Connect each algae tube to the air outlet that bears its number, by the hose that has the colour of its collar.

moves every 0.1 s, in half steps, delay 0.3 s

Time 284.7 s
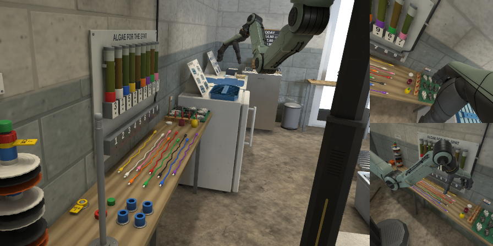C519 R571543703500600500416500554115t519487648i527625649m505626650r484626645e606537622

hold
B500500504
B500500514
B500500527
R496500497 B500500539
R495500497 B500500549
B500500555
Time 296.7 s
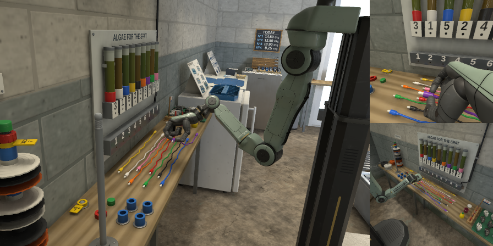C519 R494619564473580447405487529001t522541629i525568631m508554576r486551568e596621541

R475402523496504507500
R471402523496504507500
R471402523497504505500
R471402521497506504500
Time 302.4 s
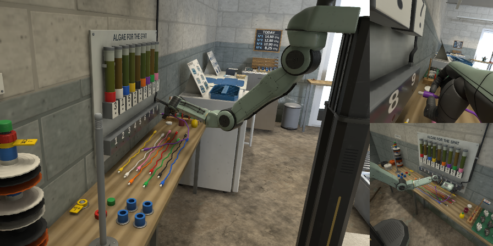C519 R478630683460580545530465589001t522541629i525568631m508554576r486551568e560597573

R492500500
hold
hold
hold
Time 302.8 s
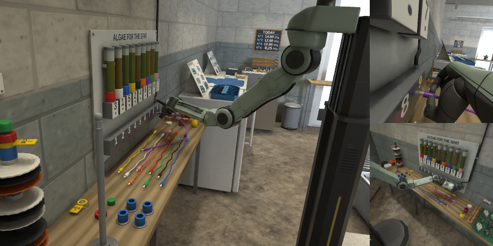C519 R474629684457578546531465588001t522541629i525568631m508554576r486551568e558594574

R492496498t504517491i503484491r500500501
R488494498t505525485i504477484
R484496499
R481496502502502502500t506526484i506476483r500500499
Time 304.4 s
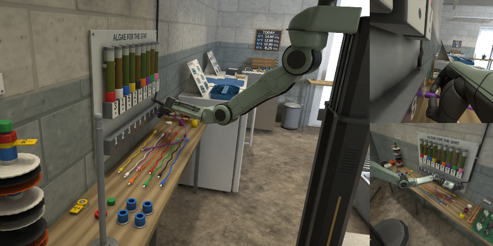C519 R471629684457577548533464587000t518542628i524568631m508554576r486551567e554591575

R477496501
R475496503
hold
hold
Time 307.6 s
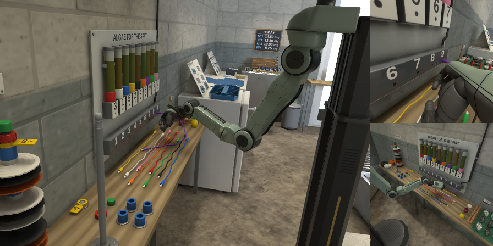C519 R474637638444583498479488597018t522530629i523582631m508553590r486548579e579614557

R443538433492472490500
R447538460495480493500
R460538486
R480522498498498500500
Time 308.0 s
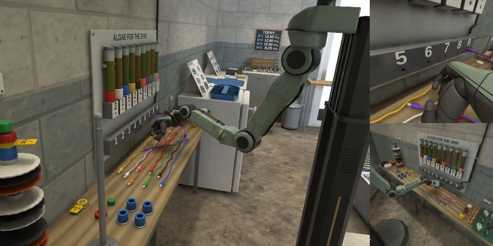C519 R465645619452585479457497590018t522530629i523582631m508553590r486548579e578614554

hold
hold
R500500500
R500504500t500502500i500498500
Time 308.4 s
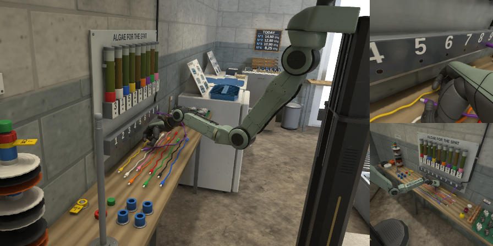C519 R459652615455586474451500587018t522530629i523582631m508553590r486548579e573611556

R498518500t500505500i501495500
R500532500i501495500
R500538500i501495500
R500536500i500495500
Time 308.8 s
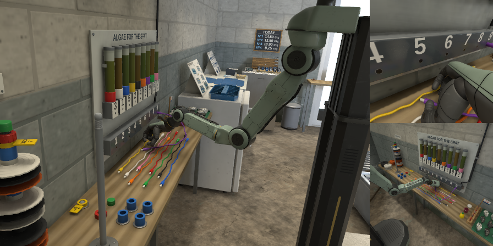C519 R459652615455586475451500587016t522531629i523581631m508553590r486548579e573611556

R500528500t500501500i500495500
R500518500t500502500i500495500
R500514500t500499501i501495500
Ri500495500
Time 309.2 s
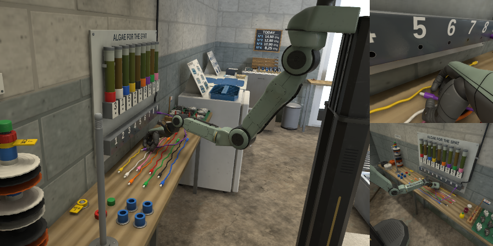C519 R458660615455586474451500587009t523535628i524573631m508553590r486548579e573611556

R500514500500498498500i500495500
Ri500495500r500500501
R500514498500500500500t499500500i500499499
Rt499504500i501497498m500500499r500500499
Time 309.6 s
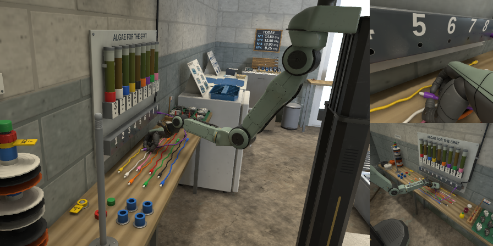C519 R459660615455586475450500587006t523535628i524567631m508553590r486548579e572611556

Rt499508498i501494496m500499496r500501497
R498512500t500511497i502491495r500500496
Rt500511496i502490495m500500496r500500496
Rm500500496r500500497
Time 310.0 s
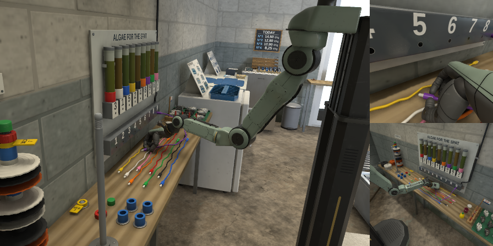C519 R459661615455586475450500587003t524537628i525565630m508553588r486549578e572611556

Rm500500496r500500497
Rt499511495i501489494m500500496r500501497
hold
Ri502489494m500500496r500501497
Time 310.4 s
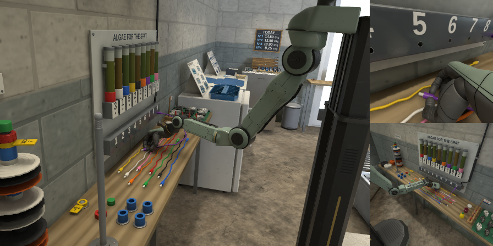C519 R458661615455586475450500587002t524538628i525565631m508552583r486549574e572611556

R505504497
R513486495m500501497r500501497
R521468496500502500500
R522454501500504500500t500512496i502488494m500501498r500501498
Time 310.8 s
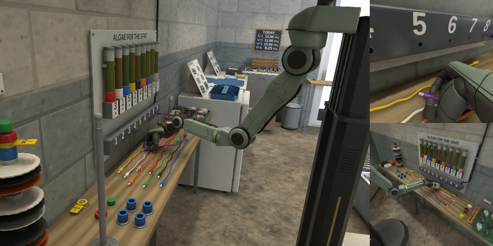C519 R458661615455586475450500587002t524538628i525565631m508552579r486550571e572611556

R523446507500508498500
R523434517500516498500
R525424526501522496500
R528416532501526496500
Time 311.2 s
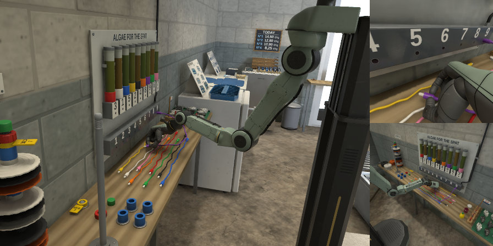C519 R463653615455586476452500588002t523538629i525565632m508554576r486552568e576613554

R527410536501528496500
R525408538503528496500
R520406539503528496500
R520408539503528496500
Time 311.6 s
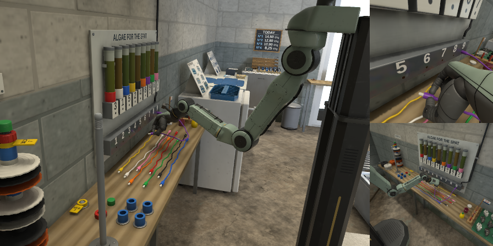C519 R469634622453587486471500596002t523538629i525565632m508554575r486552568e575613555

R519408539505530497500
R519408539505532497500
R519408539503532496500
R519414539503534496500
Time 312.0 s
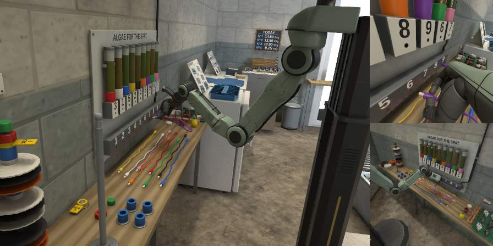C519 R474614632452588499493498600002t523538629i525565632m508554575r486552568e568608559

R511424537503534496500
R495440534502530498500
R479460530502524498500
R469488522500514498500
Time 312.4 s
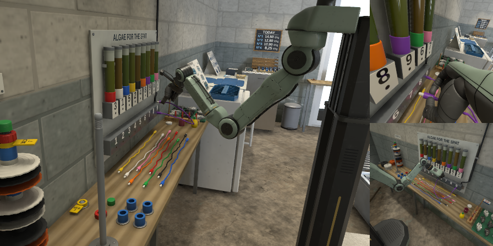C519 R478597640455588511515496599002t523538629i525565632m508554575r486552568e561602563

R469504514500506498500
R478506508
R487504503502502500500
hold
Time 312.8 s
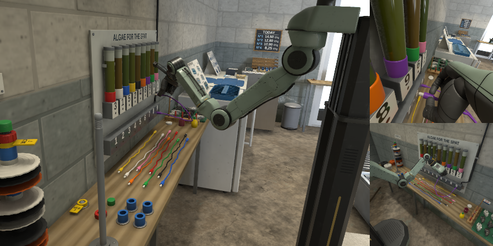C519 R473591646458589517529495596002t523538629i525565632m508554575r486552568e552594567

hold
hold
R495494503500496502500
R488488508499492504500
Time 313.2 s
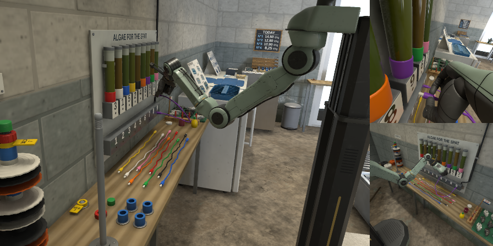C519 R471592646458589519530494595002t523538629i525565632m508554575r486552568e550592567

R484488509500492502500
R480492506
R481496504500498500500
R483498503
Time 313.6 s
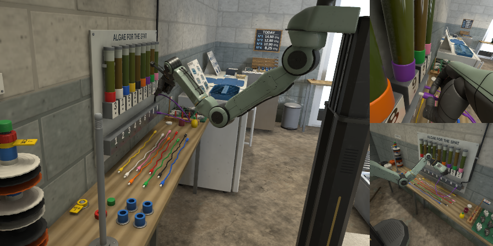C519 R469590647456588517527495596002t523538629i525565632m508554575r486552568e550591568

hold
hold
hold
hold
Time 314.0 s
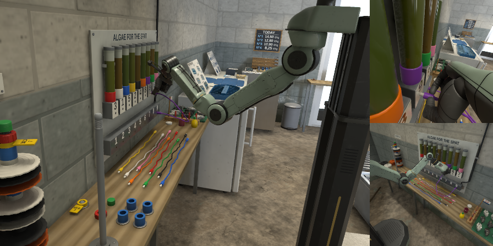C519 R465589648456588516525495597002t523539629i525565632m508554575r486552568e548589569

hold
hold
hold
R494500501
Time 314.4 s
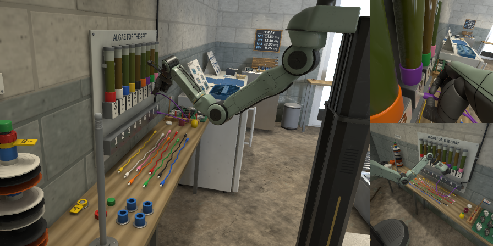C519 R465589648456588516525495597002t523539629i525565632m508554575r486552568e548589569

R490498500t502518491i504482488m500500501
R486496499500504502500t504526485i506476481
R484498501500508500500i506475480
R483498503502510500500t504527484i506473480
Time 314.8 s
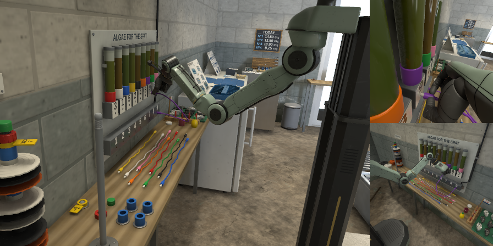C519 R465589648456588516525495597002t522539629i525565632m508554575r486552568e547589569

R481496502502510502500
R479496502500508502500i506473479
R477498503500506500500
R479498504
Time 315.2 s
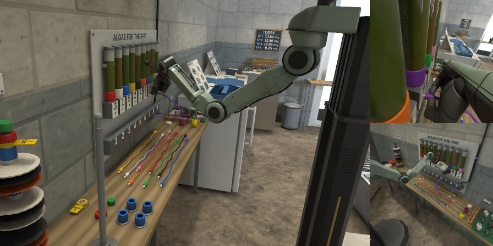C519 R463589649456588519532495595001t519540629i525565633m508554576r486552568e545586569

hold
hold
hold
R485496503
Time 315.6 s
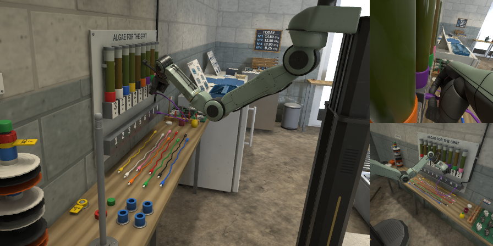C519 R462589649457588520534495594000t518540628i525566633m508554576r486552568e543585569

R481498504
hold
R483498505
R491498502
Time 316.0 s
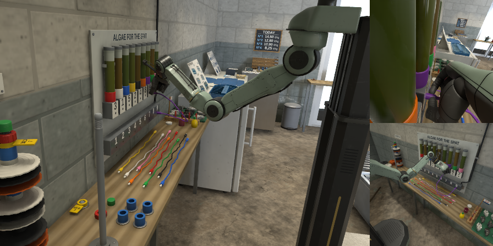C519 R462589649457588520535495594000t518540628i525566633m508554576r486552568e543585569

R500498500
R502498498
R504498499
hold
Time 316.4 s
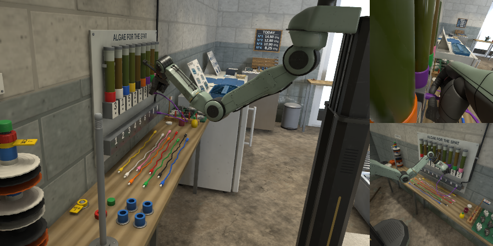C519 R462589649457588520534495594000t518540628i525566634m508554576r486552568e543585569

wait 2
R500498500t503514493i503485490
Rt500501500i500499500
R500500500500498502500t500499500i500501500
R502498498
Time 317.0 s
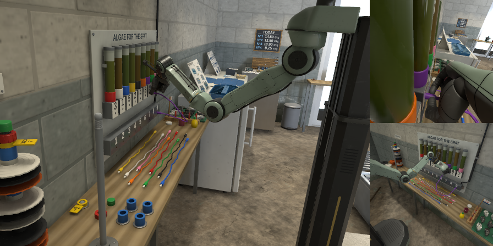C519 R462589649457588520534495594001t519540629i525566633m508554576r486552568e544586569

R517486495500492500500t500499500i500501500
R532470492500484498500t500499500i500501500
R537458491500480500500t501496500i500505499m500499503r500499502
R533454489500478500500t502493500i499510498m500499507r500498506
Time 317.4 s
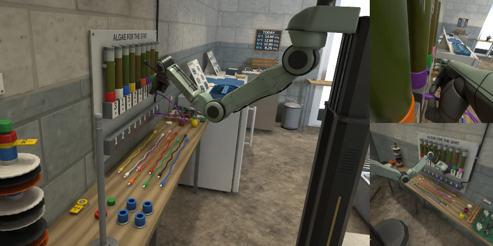C519 R463589648456588519533496594002t519539629i524567634m508554576r486552568e544586569

R525462477498472500500t503491502i499511498m500499509r500499506
R516472462498468500500t502491501i499510498m500500507r500499507
R508496442498466498500t501496499i499506499m500500505r500499506
R503518425496464497500t500500498m500500504
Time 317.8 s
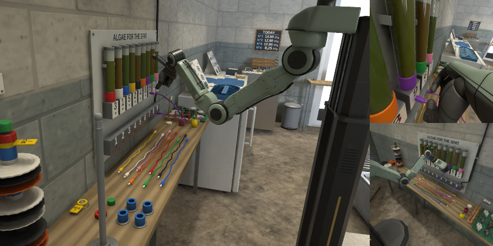C519 R470579645453588511514495599014t521532629i524576632m508552583r486550573e549589571

R500536414496464497500t501502499r500499502
R496542411496466499500t501502500
R494546413496468499500t500502500r500500501
R491550414496468497500
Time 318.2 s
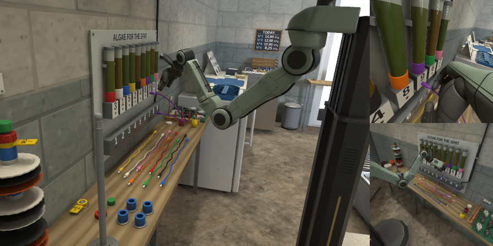C519 R472580631453588499491496600020t522528628i523582631m508552589r486549579e553594569

R489552414496470497500t500501500
R489552414496470499500
R489554414496472499500
R487554416496472499500
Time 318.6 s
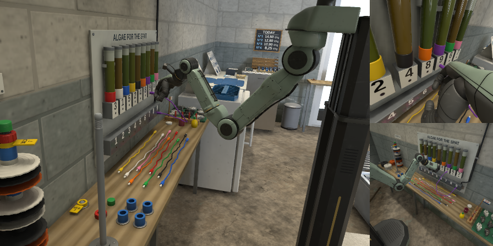C519 R470591611457589486467498594018t522530628i523582631m508552589r486549580e560602561

R487556418496472499500
R487556418498474500500
R487556418498474500500
R489556418496474499500
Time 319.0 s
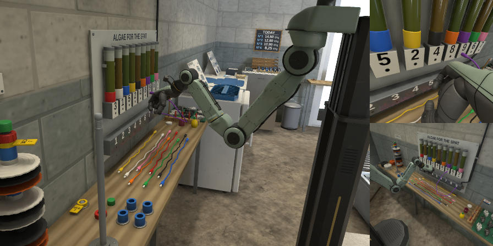C519 R467604590462589474445501584018t522531629i523582631m508552589r486549580e568610551

R489556418496474499500
R487556418498472500500
R487556418498472502500
R487554416496472501500
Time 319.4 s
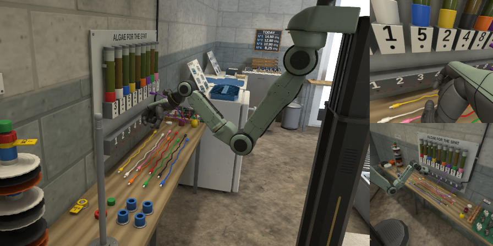C519 R465615573468589467432502573018t522531629i523582631m508552589r486549580e572613545

R487554416496472501500
R487554416496470501500
R487554416494468501500
R485552415494468501500
